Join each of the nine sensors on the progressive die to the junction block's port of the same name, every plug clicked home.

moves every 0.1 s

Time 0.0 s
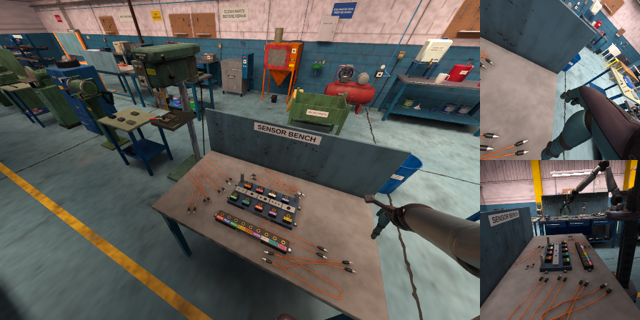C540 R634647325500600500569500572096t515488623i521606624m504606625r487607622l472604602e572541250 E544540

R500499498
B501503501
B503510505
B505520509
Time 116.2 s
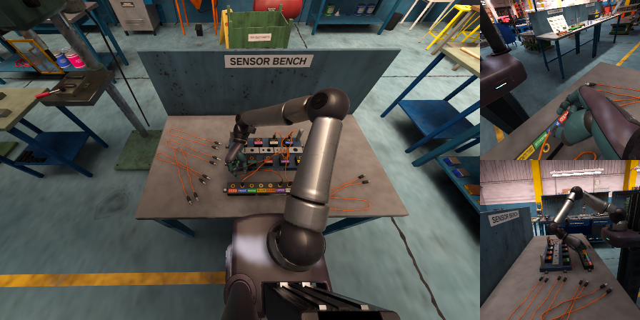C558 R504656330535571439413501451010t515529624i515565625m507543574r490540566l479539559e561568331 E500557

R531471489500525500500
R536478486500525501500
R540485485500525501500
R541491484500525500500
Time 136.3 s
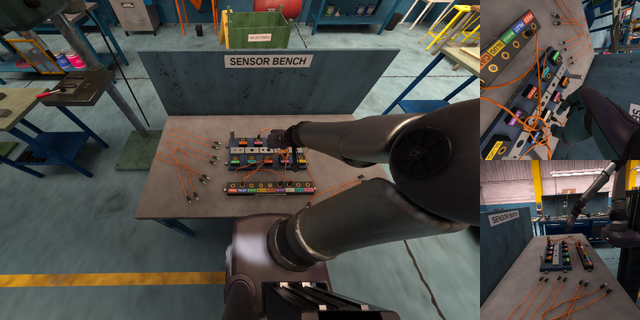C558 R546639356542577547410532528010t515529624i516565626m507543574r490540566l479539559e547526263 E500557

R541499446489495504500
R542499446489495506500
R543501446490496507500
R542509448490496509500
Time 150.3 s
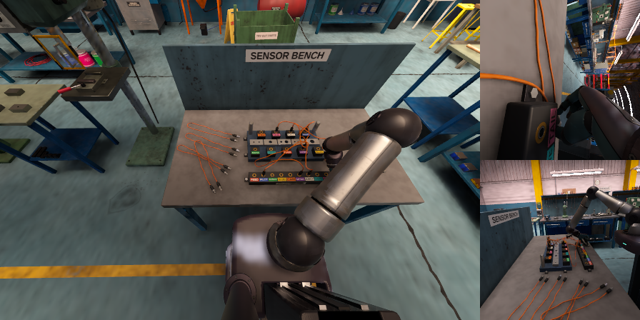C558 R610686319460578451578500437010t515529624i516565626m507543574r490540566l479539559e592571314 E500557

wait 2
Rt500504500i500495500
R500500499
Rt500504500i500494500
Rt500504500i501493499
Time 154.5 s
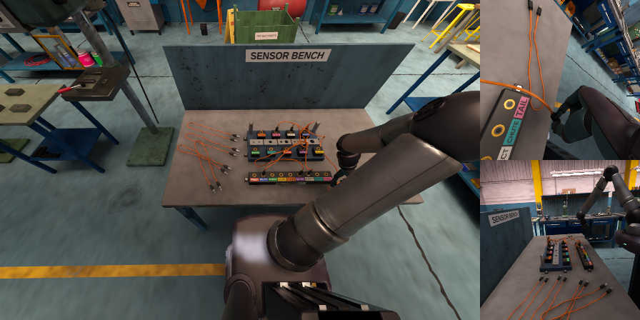C558 R611668320469594484591524466003t515534624i516559626m507545564r490543557l478542552e581542288 E500557

R500483499522490501500
R500483500522490501500
R501483501522490500500
R501484502522490499500
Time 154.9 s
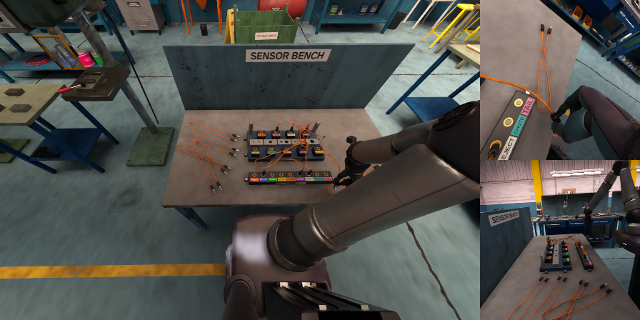C558 R611663322469595502593531482003t515534624i516559626m507545564r490543557l478542552e574535276 E500557

R502486505522490499500
R502489508522490498500
R503493510522490498500
R503498511522490497500
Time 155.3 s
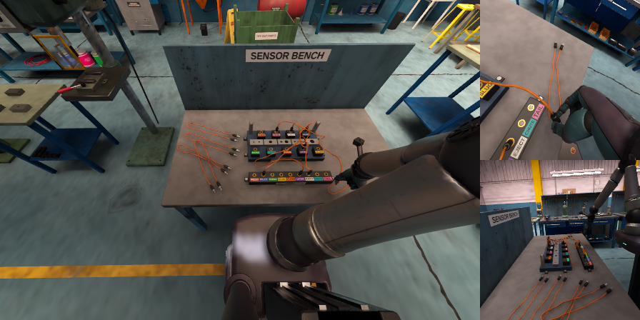C558 R612659325470592525595531503003t515534624i516559626m507545564r490543557l478542552e570532268 E500557

R503503511522490496500
R502508509522489496500t500508498
R501511508522489496500t501509498i502490497
R501513505521489496500t500508498i501491497e525514516
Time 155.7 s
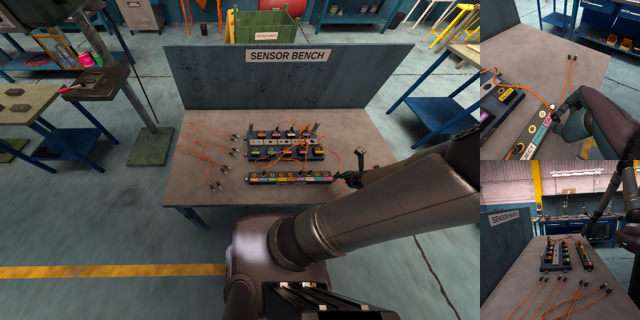C558 R612661329469585543595523522003t515534624i516559626m507545564r490543557l478542552e574534269 E500557

R502513503521490495500
R501512502520490496500
R501512502519490496500
R501511503518491497500
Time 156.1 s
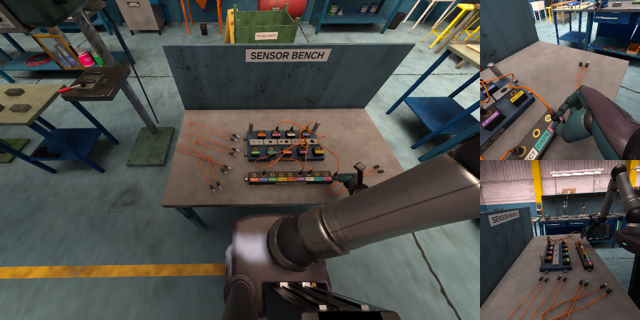C558 R613665331467575557592512538003t515534624i516559626m507545564r490543557l478542552e585540272 E500557

R500510504518491498500
R500508504517491498500
R500508505515492499500
R500509511511493499500
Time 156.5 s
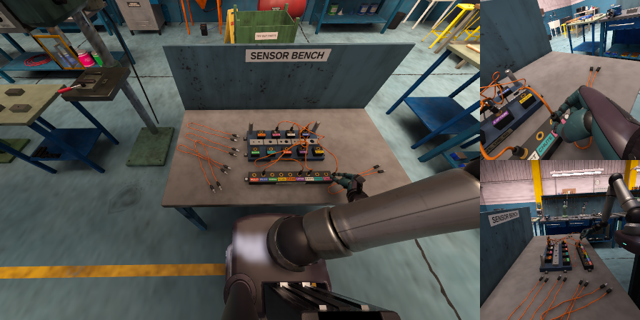C558 R613668333463565566588503547003t515534624i516559626m507545564r490543557l478542552e598550270 E500557

R500511518508495500500
R499510521
R499508520
R499504514
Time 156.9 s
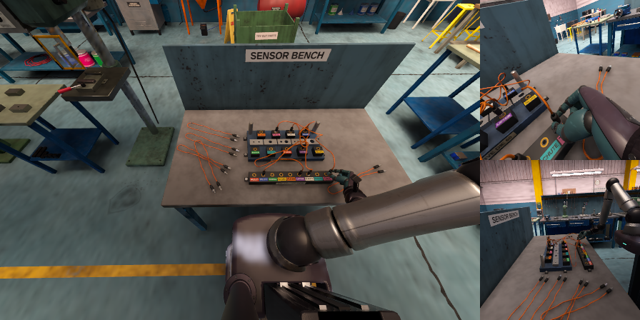C558 R613671340459560569586500551003t515534624i516559626m507545564r490543557l478542552e604557273 E500557

hold
hold
hold
hold
R499502500502500501500
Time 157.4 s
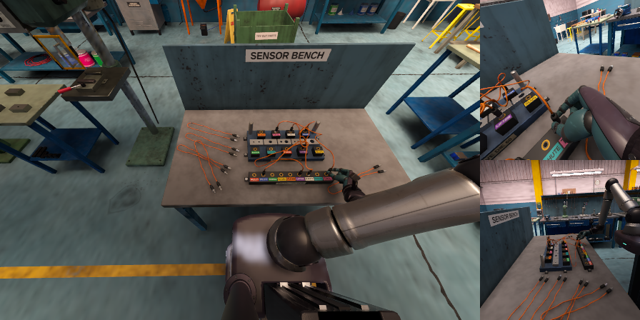C558 R613671341460560569586500551003t515534624i516559626m507545564r490543557l478542552e605557274 E500557

R500505500503500502500
R500506500503500502500
R500505499
R500504499
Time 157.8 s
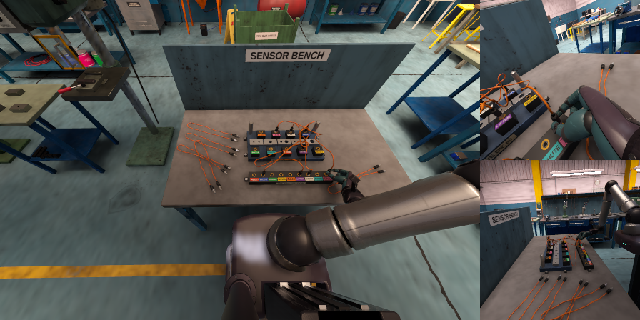C558 R613673341458558570586500551003t515534624i516559626m507545564r490543557l478542552e607560273 E500557

R500504499
R499504499501500499500
R499504499502500498500
R499504499502500497500t501509497
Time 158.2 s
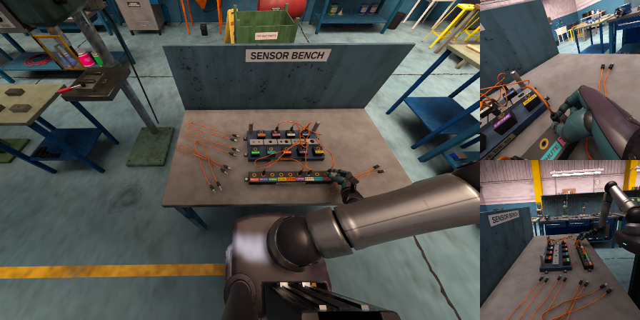C558 R613674341459557571586498551003t516534624i516558626m507545564r490543557l478542552e609562274 E500557

R499504499502500496500t501511497i502490497
Rt500513496i502488496m500500499l501500499
Rt499514495i502486495r500501499
Rt498515495i502485495
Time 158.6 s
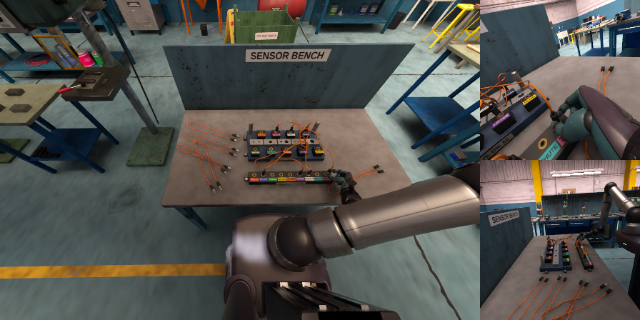C558 R613675341461557572586494551002t517534624i516558626m507545563r490543556l479542551e610563274 E500557

Rt499517494i503483494
hold
hold
R498502500497501498500t499524490i504476489
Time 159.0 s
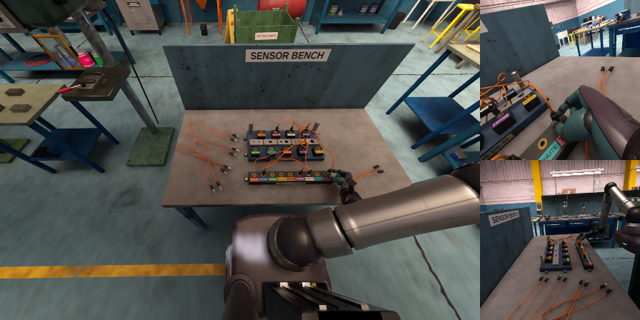C558 R613675341461557572586494551002t517535624i516558626m507545563r490543556l479542551e610564274 E500557

R498502500496501497500t500527489i505473487
R497503500497501495500t500527488i505472486
R497505499499500494500
R497506499501500494500i505472487
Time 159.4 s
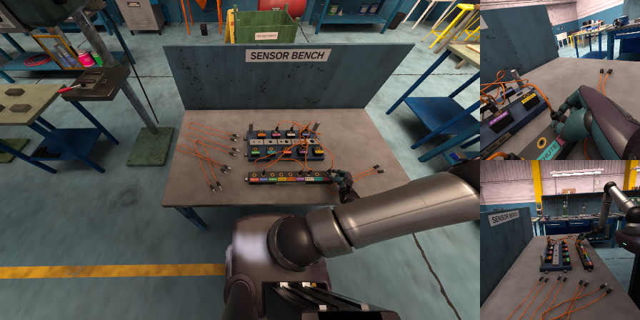C558 R613675341465561571586491551001t518535624i516558626m507545563r490543556l479542551e609563275 E500557

R497508498502500494500
R497508499503500494500
R497509499503500495500t498526489i505471486
hold
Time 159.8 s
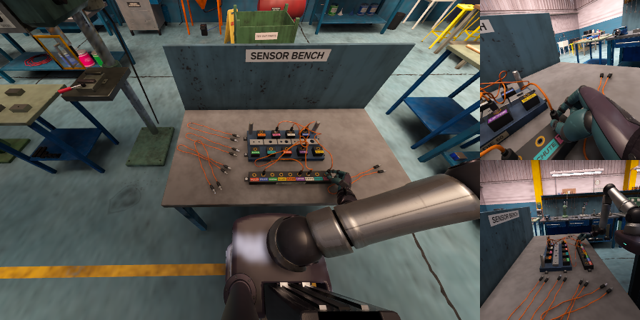C558 R613677341469560573585483550001t519536623i516559626m507545563r490543556l479542551e611566276 E500557

hold
hold
Rt497525489
hold
hold
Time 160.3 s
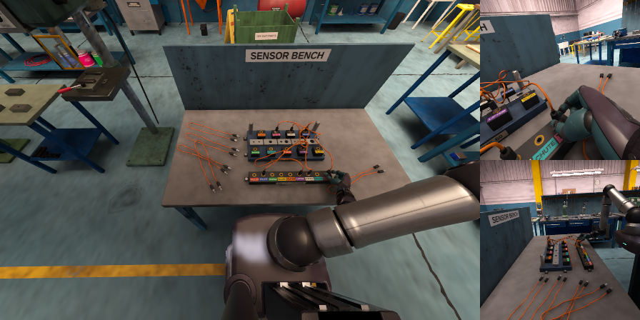C558 R613677341469560574585482550001t519536624i516559626m507545563r490543556l479542551e612567276 E500557

R499502500497500504500
R499500500494500507500
R500498501493500510500t496525489
R500498500494500509500
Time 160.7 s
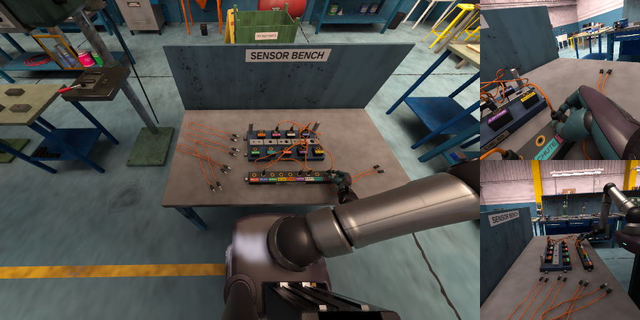C558 R613676341465561571586491550001t516536624i516559626m507545563r490543556l479542551e610564276 E500557

R500498500496500507500
hold
hold
hold
hold
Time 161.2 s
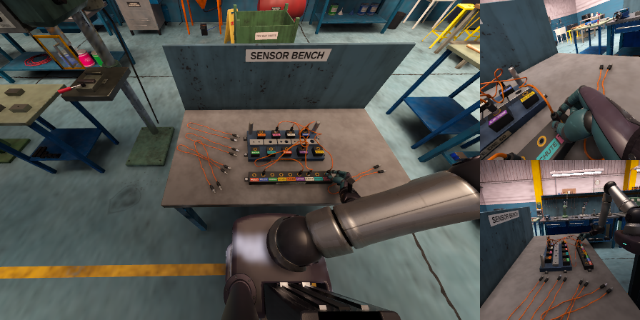C558 R613676341462561569586497550001t515536624i516558626m507545563r490543556l479542551e608562275 E500557

Rt499513495i503484494
Rt501500500i500499500
Rt500498500i500502500
Rt500496500i499504500
Rt499494500i499506499m500500502r500499502l500499501
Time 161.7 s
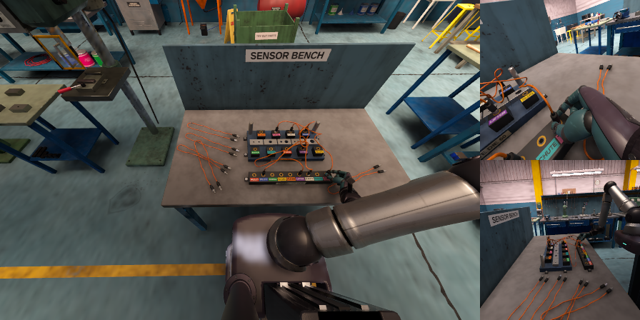C558 R613676341462561569586497551005t515533624i515561626m507545563r490543556l479542551e608562275 E500557

Ri499506499m500497504r500500504l501497503
Rt500498500i500503499m499500505r500499504l500498505
Rm500498505r500497504
R501495496i500499500m500500506r500497504l500500502
